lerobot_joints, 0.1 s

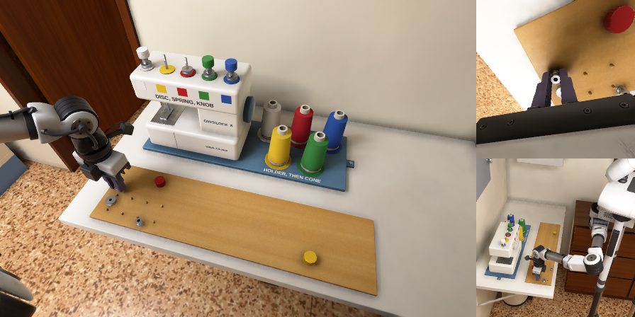R joints -108 91 111 123 -79 -72 -28, 496 286 29, -1 0 -100, 18 -98 0, 15. Torso joints 658. Base. Camera 342 -194 588, 54 37 -76, 55 -83 -1
{"j1.pos": -107.5, "j2.pos": 90.8, "j3.pos": 111.3, "j4.pos": 123.1, "j5.pos": -78.7, "j6.pos": -72.2, "j7.pos": -27.5, "grip.pos": 13, "t1.pos": 658.3, "forward.pos": 0.0, "left.pos": 0.0, "turn_left.pos": 0.0}

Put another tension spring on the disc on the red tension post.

{"j1.pos": -107.8, "j2.pos": 93.6, "j3.pos": 107.0, "j4.pos": 124.6, "j5.pos": -83.2, "j6.pos": -74.4, "j7.pos": -28.5, "grip.pos": 11, "t1.pos": 663.4, "forward.pos": -0.1, "left.pos": -0.1, "turn_left.pos": 0.0}
